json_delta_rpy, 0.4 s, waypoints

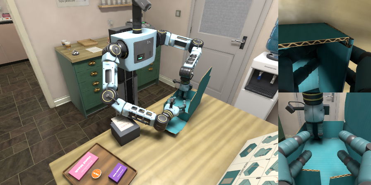R 463 -64 96, -14 99 -3, 99 14 0, 43, tips 18 -30 131, 19 29 131, -19 30 131, -19 -31 132. L 402 130 25, -4 29 -96, -13 95 29, 16, tips 19 16 130, 19 -16 129, -19 -16 129, -19 15 129. Base. Camera 812 -763 663, -58 60 -55, 72 70 -1

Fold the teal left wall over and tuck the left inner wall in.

{"right": {"position": {"x": 1.1, "y": -0.5, "z": -0.6}, "rotation": {"roll": 0.0, "pitch": 0.1, "yaw": 0.0}, "thumb": {"thumb_x": 0.0, "thumb_y": -0.1, "thumb_z": 0.4}, "index": {"index_x": 0.0, "index_y": 1.0, "index_z": -0.2}, "middle": {"middle_x": 0.0, "middle_y": 0.2, "middle_z": 0.2}, "ring": {"ring_x": 0.0, "ring_y": -0.1, "ring_z": -0.4}}, "left": {"position": {"x": 1.0, "y": -0.4, "z": -0.4}, "rotation": {"roll": -0.1, "pitch": 0.2, "yaw": -0.1}, "grip": 0.14, "thumb": {"thumb_x": 0.0, "thumb_y": -0.1, "thumb_z": 0.0}, "index": {"index_x": 0.0, "index_y": 0.4, "index_z": 0.0}, "middle": {"middle_x": 0.0, "middle_y": 0.7, "middle_z": 0.1}, "ring": {"ring_x": 0.0, "ring_y": -2.6, "ring_z": -0.6}}, "base": {"forward": 0.0, "left": -0.1, "turn_left": 0.0}}
